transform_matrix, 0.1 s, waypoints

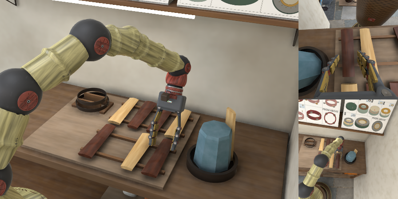R 611 -70 67, -46 -18 -87, -37 93 0, 66. Base. Camera -134 -713 839, 62 59 -52, 70 -72 1
matrix: -0.807 -0.367 -0.464 0.611 -0.318 0.930 -0.182 -0.070 0.498 0.001 -0.867 0.067; gripper: 0.066
base: 0.000 0.000 0.000

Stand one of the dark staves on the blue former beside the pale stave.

matrix: -0.805 -0.371 -0.462 0.609 -0.323 0.929 -0.184 -0.072 0.497 0.001 -0.867 0.061
base: 0.001 0.000 0.000
